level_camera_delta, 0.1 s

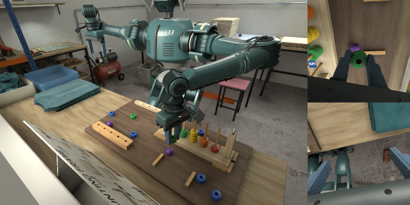R -330 248 968, 0 100 0, -79 0 61, 110. L 55 412 429, 0 100 -1, -79 -1 -61, 28. Base. Camera 530, -1 52 85, 100 3 0

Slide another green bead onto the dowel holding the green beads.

R500500500 L526459541501500500495 B500500500
